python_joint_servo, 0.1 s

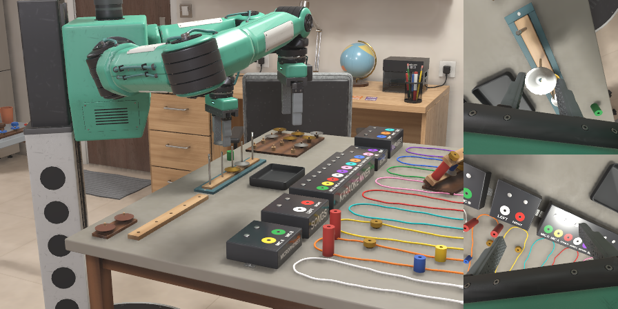R joints 107 68 -94 120 -78 97 -127, 461 -324 244, 0 0 -100, 0 100 0, 110. L joints 96 7 -98 122 92 -81 135, 324 -55 120, 0 0 -100, -35 94 0, 45. Torso joints 584. Base. Camera 156 -1776 569, 11 96 -27, 99 -12 -2
right.servo_j([1.875, 1.181, -1.645, 2.094, -1.356, 1.692, -2.219])
right.gripper.move(0.110)
left.servo_j([1.669, 0.117, -1.710, 2.129, 1.597, -1.415, 2.356])
left.gripper.move(0.045)
torso.move(0.584)
base.move(0.000, 0.000, 0.000)

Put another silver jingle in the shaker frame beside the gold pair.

left.servo_j([1.661, 0.112, -1.716, 2.129, 1.585, -1.410, 2.363])
left.gripper.move(0.035)
